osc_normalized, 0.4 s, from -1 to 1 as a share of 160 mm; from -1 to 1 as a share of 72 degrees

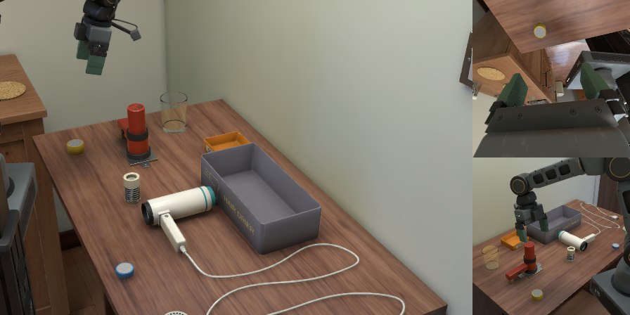R 367 -236 273, -9 26 -96, -95 -31 0, 94. Base. Camera -1198 -422 919, 85 -11 -51, -11 -99 3

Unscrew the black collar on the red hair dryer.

[-0.095, -0.179, -0.069, 0.083, 0.004, -0.389, -1.00, 0.000, 0.000, 0.000]
